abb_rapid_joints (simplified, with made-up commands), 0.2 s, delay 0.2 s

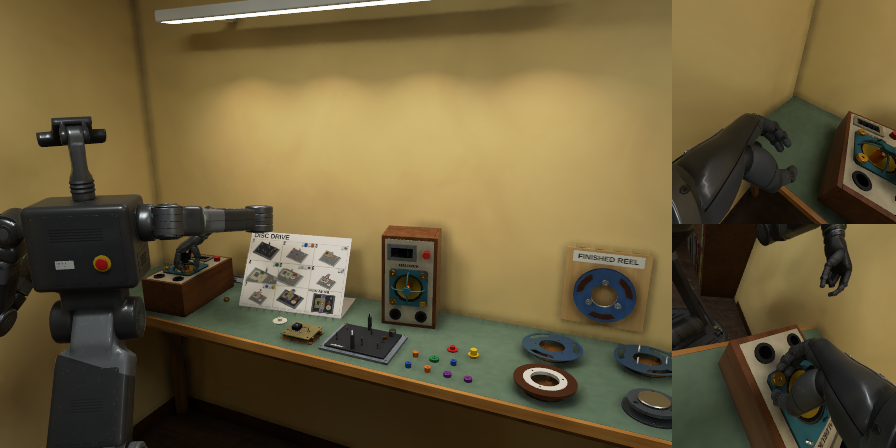R joints 75 53 -87 97 112 -62 -63, 421 -177 156, 1 0 -100, -12 99 -1, 27, tips 15 26 124, 24 69 125, 6 68 125, -10 41 65, -22 40 58. L joints 5 24 -9 138 25 -79 67, 403 130 221, 25 -66 -71, -94 -35 0, 29, tips 15 -25 124, 24 -68 125, 6 -69 126, -10 -40 66, -21 -39 60. Torso joints 369. Base. Camera -1505 -610 836, 96 -7 -26, -8 -100 -2
T_ROB_R: MoveAbsJ [75.0,52.7,-86.6,96.6,112.0,-61.9,-62.9], v10, fine, tool0;
T_ROB_R: g_MoveTo 27.4;
T_ROB_R: Set_thumb [14.5,25.7,123.8];
T_ROB_R: Set_index [23.5,68.5,125.3];
T_ROB_R: Set_middle [6.3,67.7,124.8];
T_ROB_R: Set_ring [-9.9,40.7,65.3];
T_ROB_R: Set_little [-21.8,39.6,58.0];
T_ROB_L: MoveAbsJ [5.0,23.5,-9.5,138.3,25.3,-78.9,66.8], v10, fine, tool0;
T_ROB_L: g_MoveTo 29.1;
T_ROB_L: Set_thumb [15.2,-24.7,124.2];
T_ROB_L: Set_index [23.6,-68.3,124.9];
T_ROB_L: Set_middle [6.1,-69.2,125.8];
T_ROB_L: Set_ring [-9.8,-40.1,66.1];
T_ROB_L: Set_little [-21.1,-38.6,59.9];
Set_torso [369.0];
Set_base [0.0,0.0,0.0];

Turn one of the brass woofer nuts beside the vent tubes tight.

T_ROB_R: MoveAbsJ [74.7,45.5,-84.8,86.9,116.3,-77.4,-84.5], v200, fine, tool0;
T_ROB_R: g_MoveTo 13.7;
T_ROB_R: Set_thumb [14.5,34.7,123.8];
T_ROB_R: Set_index [23.5,63.5,125.3];
T_ROB_R: Set_middle [6.3,63.7,124.8];
T_ROB_R: Set_ring [-9.9,40.8,66.3];
T_ROB_R: Set_little [-20.8,38.6,60.0];
T_ROB_L: g_MoveTo 29.2;
T_ROB_L: Set_thumb [15.2,-24.1,124.2];
T_ROB_L: Set_ring [-9.8,-40.2,65.5];
T_ROB_L: Set_little [-20.8,-38.6,60.0];
